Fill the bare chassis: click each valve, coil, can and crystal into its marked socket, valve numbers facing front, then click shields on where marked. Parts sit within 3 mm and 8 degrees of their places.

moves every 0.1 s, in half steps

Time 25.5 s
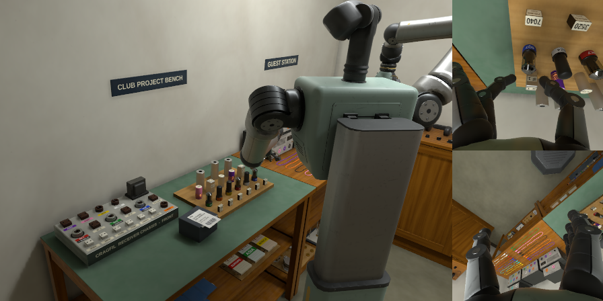C523 R663587593499600499401499486126t500425645i523574647m500574647r477574647e703502529 L546686649469591527436501423039t500529645i523398629m500472646r477398630e530629549

L497498497
hold
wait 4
L500508497
L500520497t500498500m500501500
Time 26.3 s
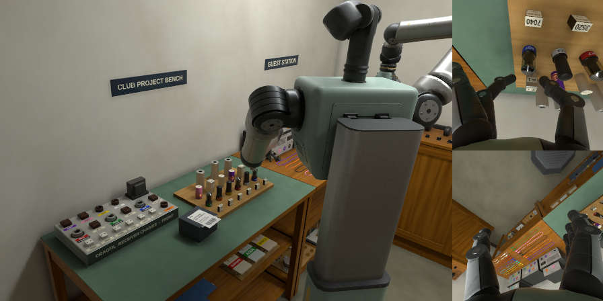C523 R663587593499600499401499486126t500425645i523574647m500574647r477574647e703502529 L546687649469591527436501423039t500529645i523398629m500472646r477398630e530629548

L500530497t500497499m500504499
L499532499t500489497i500502502m500517495r500502502
L499524499t500498500i500500499m500502500r500500499
L497512497t500496501m500501502
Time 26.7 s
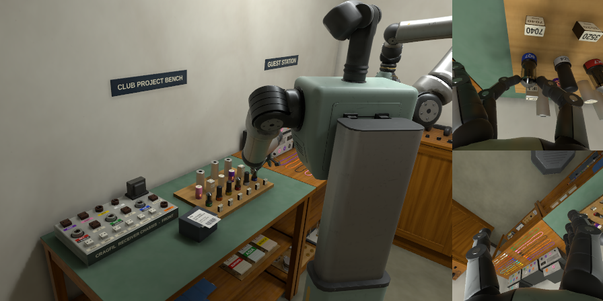C523 R663587593499600499401499486126t500425645i523574647m500574647r477574647e703502529 L546693649469591527436501423028t500525644i523399631m500479645r477399631e531629549

L499504496t500494499i500499499m500509499r500499499
Lt500477491i500501500m500534484r500501500
Lt500464481i500503502m500550465r500503502
Lt500462478i500506504m500550462r500505504
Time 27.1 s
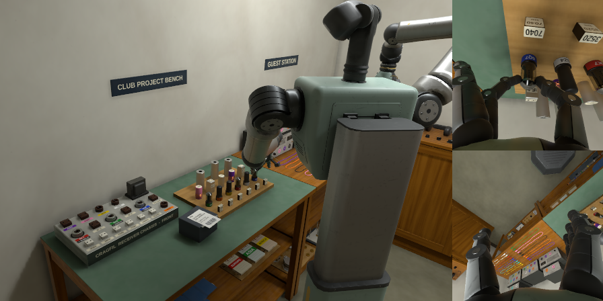C523 R663587593499600499401499486126t500425645i523574647m500574647r477574647e703502529 L546694649469591527436501423021t500522644i523405636m500482645r477405636e531629549

Lt500462478i500505504m500550462r500505504
Li500503502r500503502
Lr500502502
Li500501500r500502501
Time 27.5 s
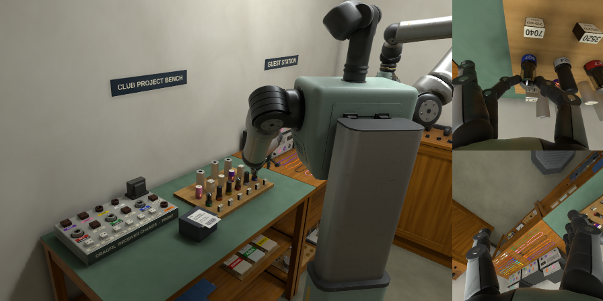C523 R663587593499600499401499486126t500425645i523574647m500574647r477574647e703502529 L546693649469591527436501423021t500521643i523411640m500482645r477409639e531629549

Li500502501r500502501
Li500504503
Li500506503
Li500504502
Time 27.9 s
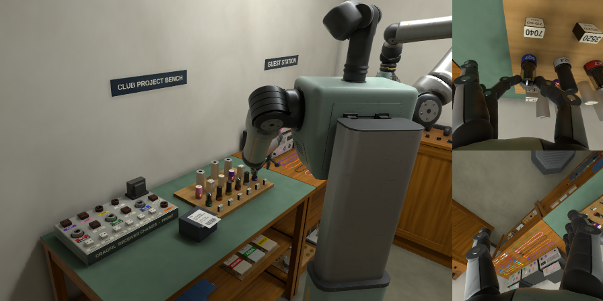C523 R663587593499600499401499486126t500425645i523574647m500574647r477574647e703502529 L546693649469591527436501423021t500521643i523415642m500482645r477416643e531629549

L499492499i500501500
L499486499i500502501
L500476497i500504502
L500466497
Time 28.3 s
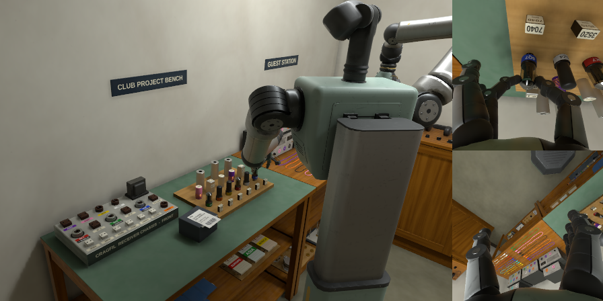C523 R663587593499600499401499486126t500425645i523574647m500574647r477574647e703502529 L547690649469591527436501423021t500521643i523418644m500482645r477416643e531629549

L496456496
L492444494
L483434489
L470426479
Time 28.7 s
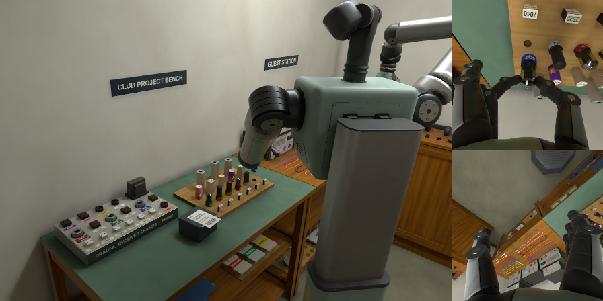C523 R663587593499600499401499486126t500425645i523574647m500574647r477574647e703502529 L544678647469591528436501424021t500521643i523420644m500482645r477416643e528629548

L451432464
L431446453
L418468443
L413484440
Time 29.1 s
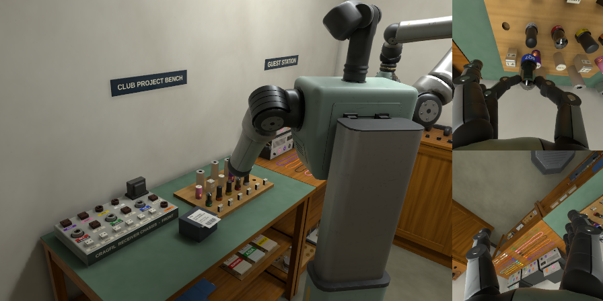C523 R663587593499600499401499486126t500425645i523574647m500574647r477574647e703502529 L529668637470591528436502424021t500521643i523420644m500482645r477416643e518635539

L410494437
L413498440
L413500440
L411498439
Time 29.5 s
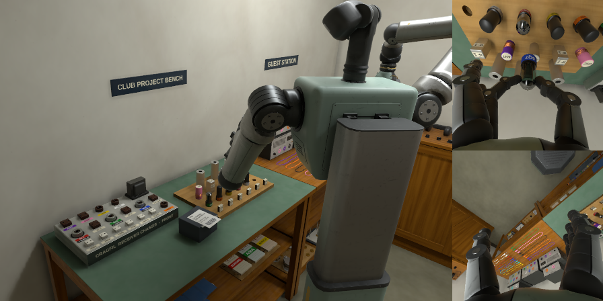C523 R663587593499600499401499486126t500425645i523574647m500574647r477574647e703502529 L510668624470591528436502423021t500521643i523420644m500482645r477416643e509641525

L411498439501500501500
L413498440
L414500439
L413500440
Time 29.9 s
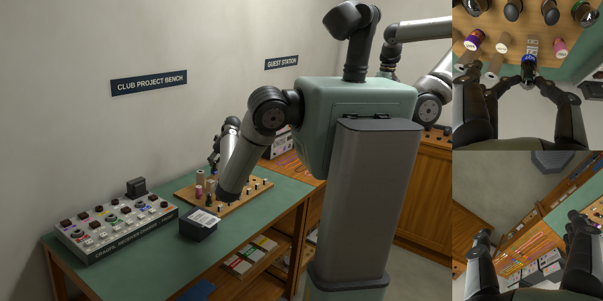C523 R662587593499600499401499486126t500425645i523574647m500574647r477574647e703502529 L491668611470591528435502424021t500521643i523420644m500482645r477416643e507646511

L413498440500500500500
L413498440
L414498439
L413496440
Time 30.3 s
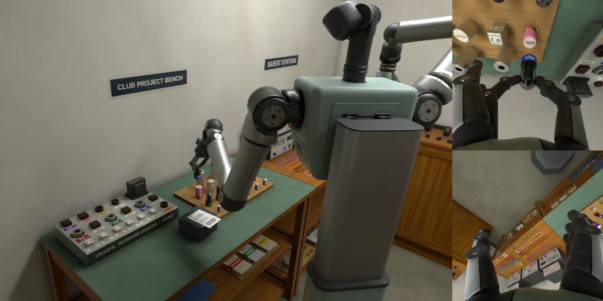C523 R662587593499600499401499486126t500425645i523574647m500574647r477574647e703502530 L471668598470591529435503424021t500521643i523420644m500482645r477416643e511649502

L413498440
L411498439
L413498440501500501500
L413498440
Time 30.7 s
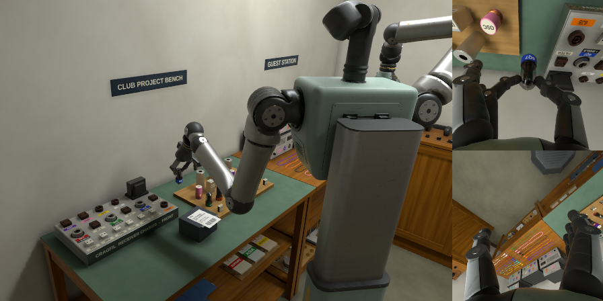C523 R662587593499600499401499486126t500425645i523574647m500574647r477574647e703502530 L452668585470591530435504424021t500521643i523420644m500482645r477416643e517651501

L411500439
L413500440500498500500
L411500439
L411502439
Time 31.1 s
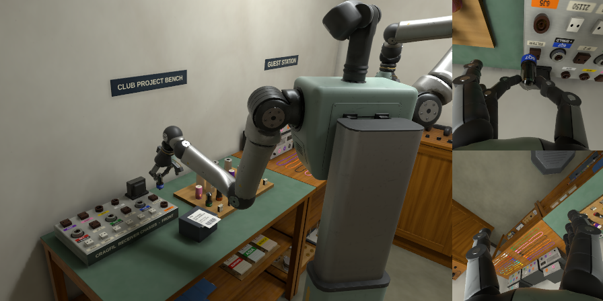C523 R662587593499600499401499486126t500425645i523574647m500574647r477574647e703502530 L433669573471591530435504424021t500521643i523420644m500482645r477416643e519650508

L417504442
L427506449
L444508460
L459512470
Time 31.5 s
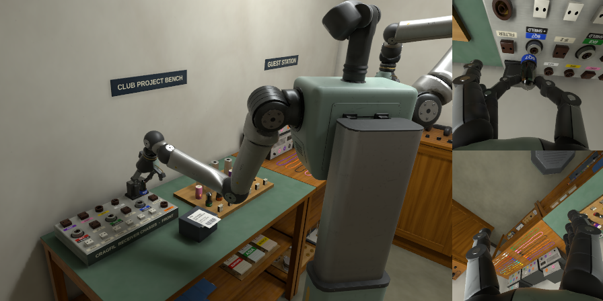C523 R662587593499600499401499486126t500425645i523574647m500574647r477574647e703502530 L418671563471591530435504424021t500521643i523420644m500482645r477416643e513647512

L476512482
L490510490
L500508497
L501504499
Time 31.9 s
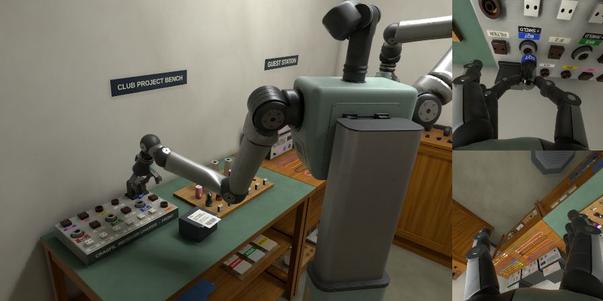C523 R662587593499600499401499486126t500425645i523574647m500574647r477574647e703502530 L416673561470591529435504424021t500521643i523420644m500482645r477416643e512647512

hold
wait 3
L501498499
L504498499
hold
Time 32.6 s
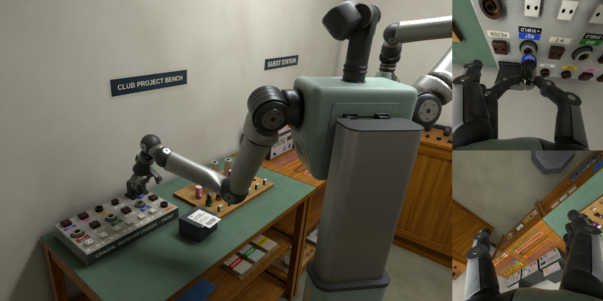C523 R662587593499600499401499486126t500425645i523574647m500574647r477574647e703502530 L416674562470591529436504424021t500521643i523420644m500482645r477416643e512647512

hold
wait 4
L497504503500494500500
L496510507499490499500
L497512508497488500500
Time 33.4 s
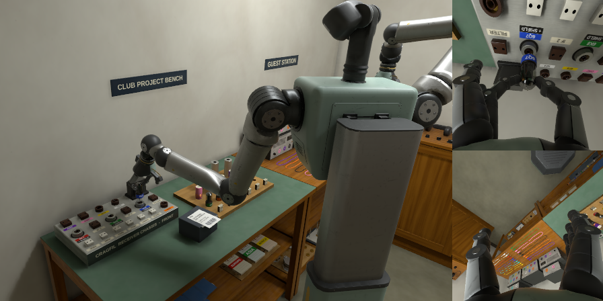C523 R662587593499600499401499486126t500425645i523574647m500574647r477574647e703502530 L416675562469591528439503421021t500521643i523420644m500482645r477416643e511648510

L496510507497488500500
L497506503500492500500
hold
hold
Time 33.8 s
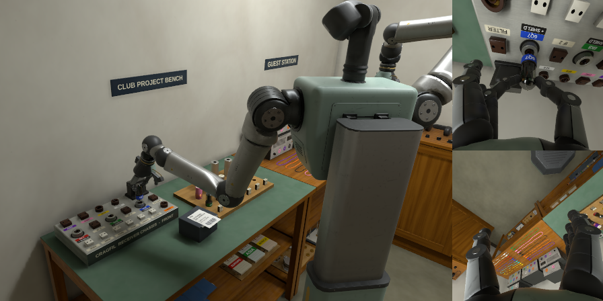C523 R662587593499600499401499486126t500425645i523574647m500574647r477574647e703502530 L415677564468591525443502418021t500521643i523420644m500482645r477416643e509648507

hold
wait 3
L501502499499500499500
L503504497
L501506496
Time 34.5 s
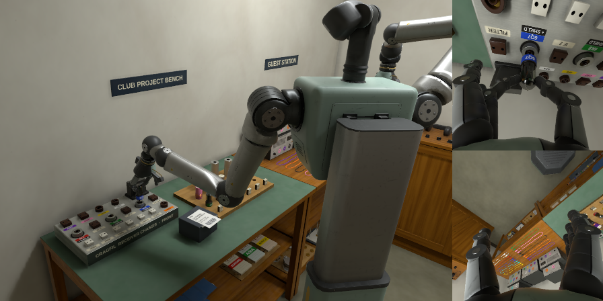C523 R662587593499600499401499486126t500425645i523574647m500574647r477574647e703502530 L415677564468592524443502418021t500521643i523420644m500482645r477416643e509648506

L500508497
L501512499
L501514499
L500512497
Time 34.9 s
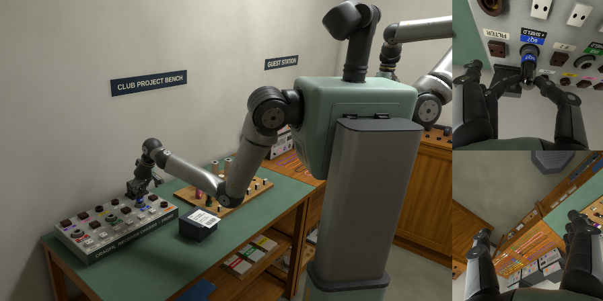C523 R662587593499600499401499486126t500425645i523574647m500574647r477574647e703502530 L415680563468592524443502418021t500521643i523420644m500482645r477416643e509648506

L500508497
L501504499
L501500499
hold
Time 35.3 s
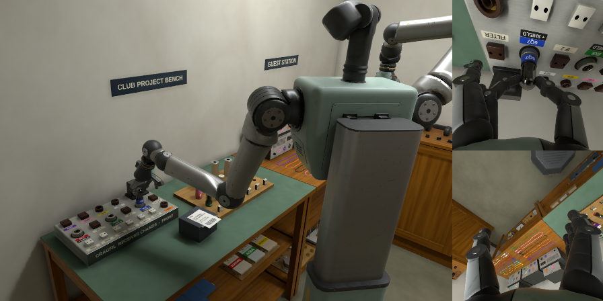C523 R662587593499600499401499486126t500425645i523574647m500574647r477574647e703502530 L415681563468592524443502418021t500521643i523420644m500482645r477416643e509648505

hold
L501512499
L501524499
L501532499
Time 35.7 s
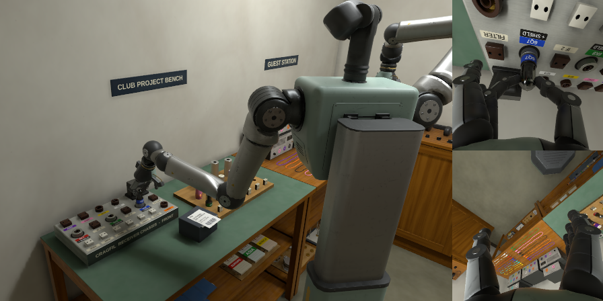C523 R663587593499600499401499486126t500425645i523574647m500574647r477574647e703502530 L415682563467591525443502418021t500520643i523420644m500482645r477416643e509648505

L501540499
L500540500
hold
hold
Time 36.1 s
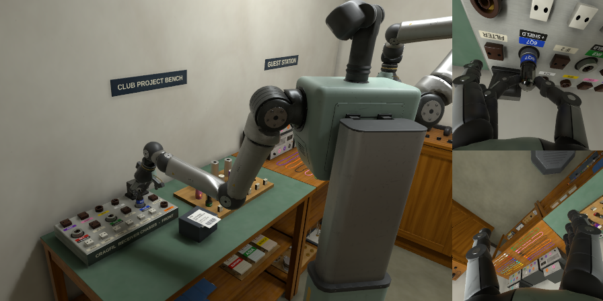C523 R663588592499600499401499486126t500425645i523574647m500574647r477574647e703502530 L415682563466591525444502417021t500520643i523420644m500482645r477416643e509648504

hold
L501524499
L501510499t500466482i500502500m500549466
L500500500t500470485m500544472
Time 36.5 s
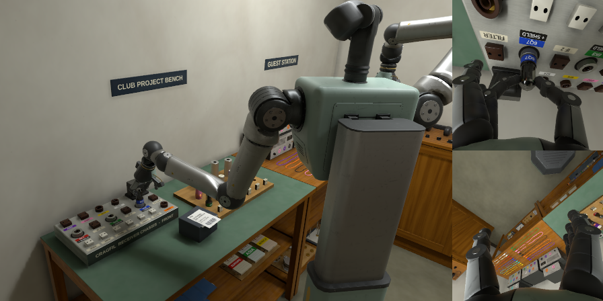C523 R662588593499600499401499485126t500425645i523574647m500574647r477574647e703502530 L415682563468591525443502418021t500520643i523421645m500482645r477416643e509648505

L500494500t500473487i500502501m500541476
L501492499t500475489m500537479
Lt500477490m500535482
Lt500478491m500532484
Lt500480492m500530485
Lt500485495m500523491r500496498
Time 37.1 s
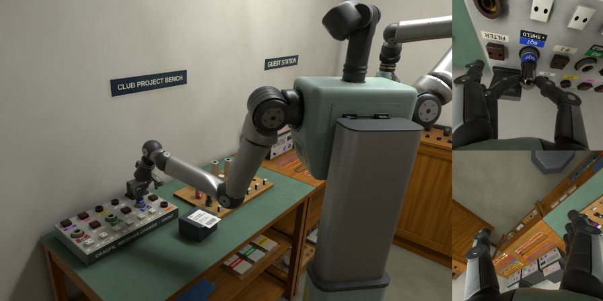C523 R662587593499600499401499486126t500425645i523574647m500574647r477574647e703502530 L416682563469592524443502418022t500521644i523422645m500482645r477416643e509648505

L500498500t500495499m500508498r500499499
Lt500500499m500501500r500501500
L499486499t500500499m500499500r500501501
L500472500t500500499r500503502
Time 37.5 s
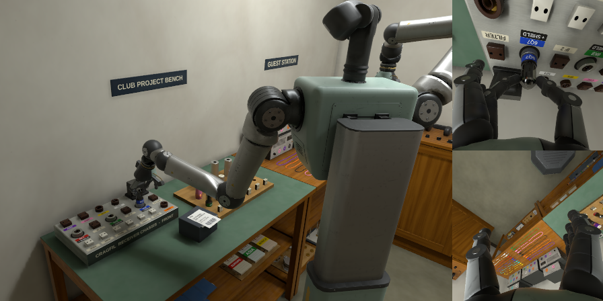C523 R662587593499600499401499486126t500425645i523574647m500574647r477574647e703502530 L415681563468592524443502418026t500523644i523422646m500480646r477416643e509648505

L508458503t500500499m500500499
L521454507t500503500i500495498m500496499r500497498
L545464523t500505501i500486492m500494500r500490493
L569478538i500486492m500494501r500488492
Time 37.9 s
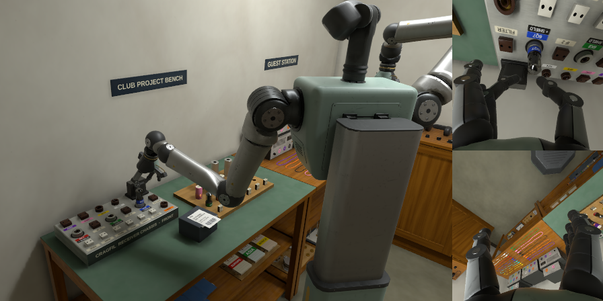C523 R662587593499600499401499486126t500425645i523574647m500574647r477574647e703502530 L420672566468592524443502418030t500525644i523418643m500477645r477415642e510648507

L586490547500502500500i500487492m500496501r500486489
L592496553501504501500t500502501i500487491r500489492
L595500555501506501500i500490492r500492493
L593500554501506501500i500493494r500495496
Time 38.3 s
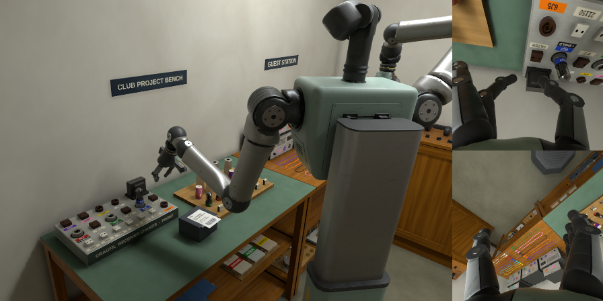C523 R662587593499600499401499486126t500425645i523574647m500574647r477574647e703502530 L439671578468591525441502419037t500528645i523402633m500474646r477400632e514650501

L593500554501508501500i500496496m500499500
L592500553501508501500
L592500553504510501500r500499499
L592500553504510501500
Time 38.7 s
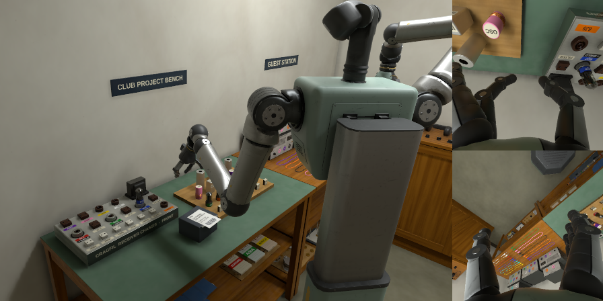C523 R662587593499600499401499486126t500425645i523574647m500574647r477574647e703502530 L460671590467590528437501423038t500529645i523398629m500473646r477398630e513650497

L595500553503510503500
L593500554503510503500
L593500554503510500500
L592498553503510500500
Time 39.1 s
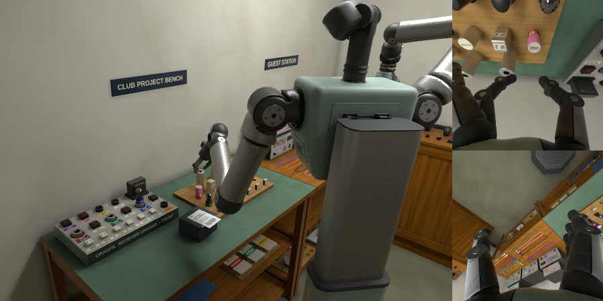C523 R662587593499600499401499486126t500425645i523574647m500574647r477574647e703502530 L480671602468589532432501427038t500529645i523398629m500473646r477397629e507649499

L592498553503510503500
L592500553504510501500
L592502553503508500500
L592504553503508500500
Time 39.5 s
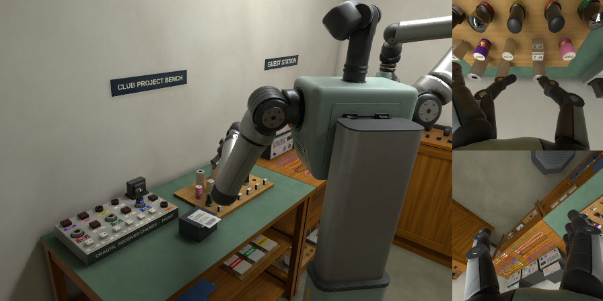C523 R662587593499600499401499486126t500425645i523574647m500574647r477574647e703502530 L500671614468588536427501432038t500529645i523398629m500473646r477397629e503646508

L592506555503508500500
L590510554503506500500
L592514553501506501500
L589520550
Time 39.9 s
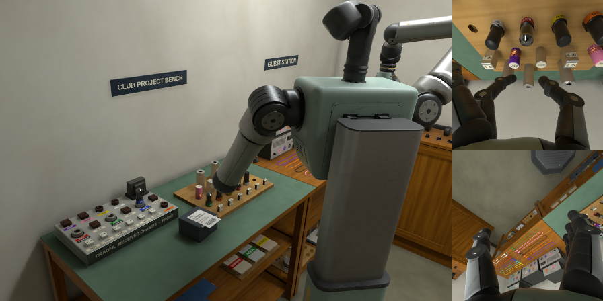C523 R663587593499600499401499486126t500425645i523574647m500574647r477574647e703502530 L520674627468587538424501435038t500529645i523398629m500473646r477397629e505641522

L578526544501504499500
L559532534
L537534520
L520534509
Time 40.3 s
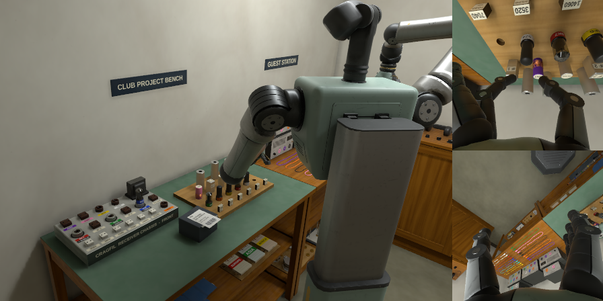C523 R663587593499600499401499486126t500425645i523574647m500574647r477574647e703502529 L534680635469587539423501436038t500529645i523398629m500473646r477397629e511638531

L504526501
L500516497
hold
hold
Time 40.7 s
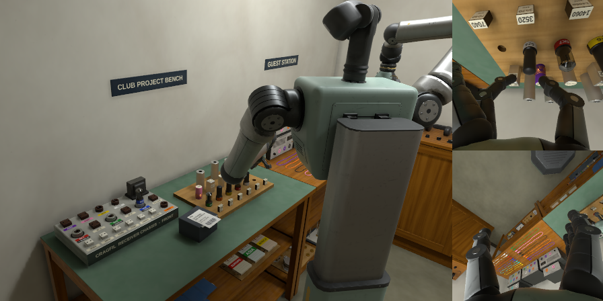C523 R663587593499600499401499486126t500425645i523574647m500574647r477574647e703502529 L535685635469587539423501437038t500529645i523398629m500473646r477397629e512638532

hold
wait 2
L496498499
hold
hold
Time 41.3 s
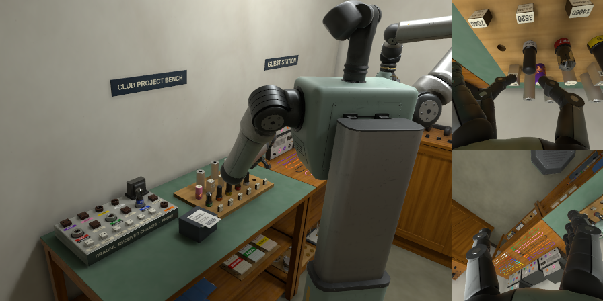C523 R663587593499600499401499486126t500425645i523574647m500574647r477574647e703502529 L535685635469587539423501437038t500529645i523398629m500473646r477397629e511638532

hold
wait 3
L497510497
L497520497t500498500m500501500
L497528497t500497499m500504499
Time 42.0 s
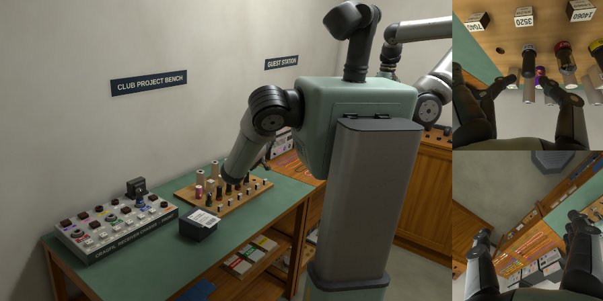C523 R663587593499600499401499486126t500425645i523574647m500574647r477574647e703502529 L535688635469587539423501437037t500528645i523398629m500473646r477397629e511639531

L497530497t500488497i500503503m500517495r500504504
L499524496t500498500i500499500m500502500r500500501
L500514497t500496501m500502502
Lt500495499i500499500m500507499
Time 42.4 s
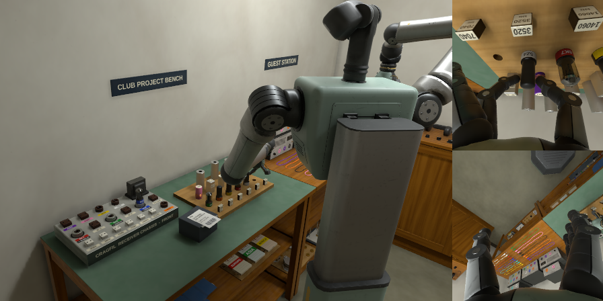C523 R663587593499600499401499486126t500425645i523574647m500574647r477574647e703502529 L535692635469587539423501437026t500523645i523397629m500479646r477399630e512639531

L499500499t500478491i500504504m500532485r500502502
Lt500465480i500506505m500549465r500505504
Lt500462477i500508507m500549461r500508506
Lt500463478i500506505m500549462r500507506
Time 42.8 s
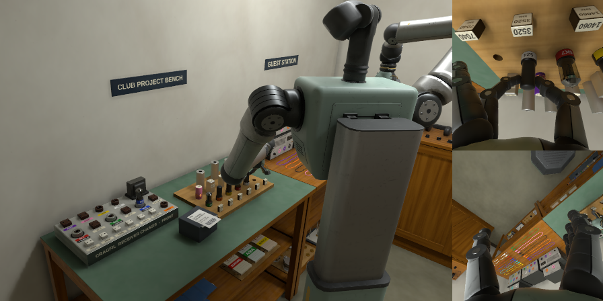C523 R663587593499600499401499486126t500425645i523574647m500574647r477574647e703502529 L535693635469587539423501437018t500519643i523403634m500483645r477405635e512639531

L500490497t500464479i500506505r500507505
L500480497i500506504r500507504
L499470499i500505503r500507504
L497462497i500504502r500507504
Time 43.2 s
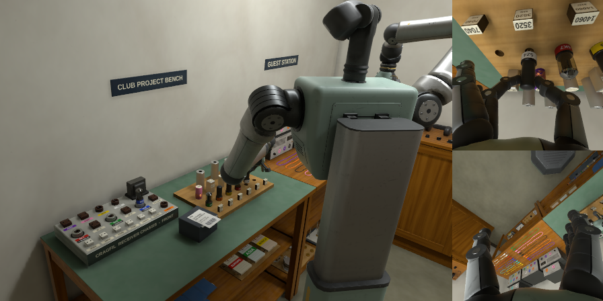C523 R663587593499600499401499486126t500425645i523574647m500574647r477574647e703502529 L535688635469587539423501437018t500519643i523411639m500483645r477413640e511639531

L496448496i500505503r500507504
L489436494i500507504r500507504
L476428487
L462422479
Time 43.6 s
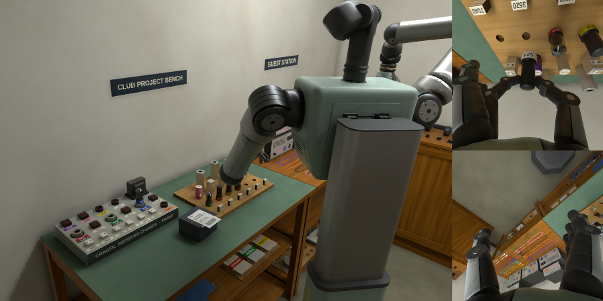C523 R663587593499600499401499486126t500425645i523574647m500574647r477574647e703502529 L531674634470587539422501437018t500519643i523417643m500483645r477419644e510639530

L441424469i500503501r500502501
L425436462
L412448457i500503501
L407460454i500503501r500501500e482514456
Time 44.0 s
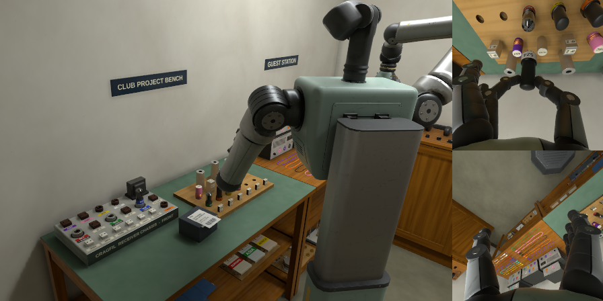C523 R663587593499600499401499486126t500425645i523574647m500574647r477574647e703502529 L515661625470587539422502437018t500519643i523420644m500483645r477421645e508642523

L405472453
L405480453
L404486452
L404490452501500501500
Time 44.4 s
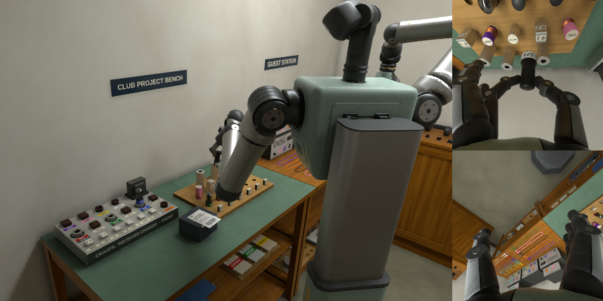C523 R662587593499600499401499486126t500425645i523574647m500574647r477574647e703502529 L493657615470587539422502437018t500519643i523422645m500483645r477422645e507646512

L401494452
L403496453
L401496452500500500500
L401498452
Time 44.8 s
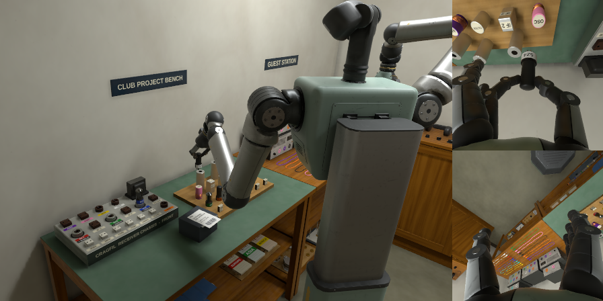C523 R662587593499600499401499486126t500425645i523574647m500574647r477574647e703502530 L472657605471587540422503437018t500519643i523422645m500483645r477422645e514649507

L401498452
L398496452500498500500
L401498452501498499500
L403498450
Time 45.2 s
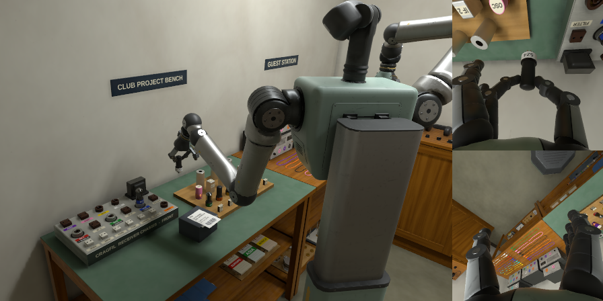C523 R662587593499600499401499486126t500425645i523574647m500574647r477574647e703502530 L451657595472587541422504437018t500519643i523422645m500483645r477422645e520649512

L401496449
L400496450
L400496450500500500500
L400496450
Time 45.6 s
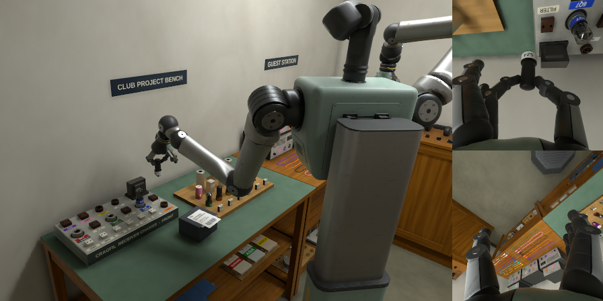C523 R662587593499600499401499486126t500425645i523574647m500574647r477574647e703502530 L429657584472587541422505438018t500519643i523422645m500483645r477422645e517645521

L401496452
L403498450
L401498449
L403502450
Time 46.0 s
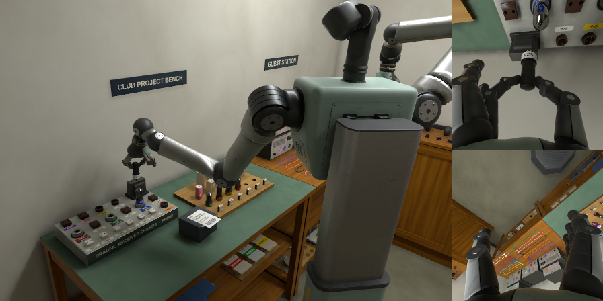C523 R662587593499600499401499486126t500425645i523574647m500574647r477574647e703502529 L407657574472587541422505438018t500519643i523422645m500483645r477422645e505639526

L405514450501500501500
L412528454
L434544464500500500500
L456554476
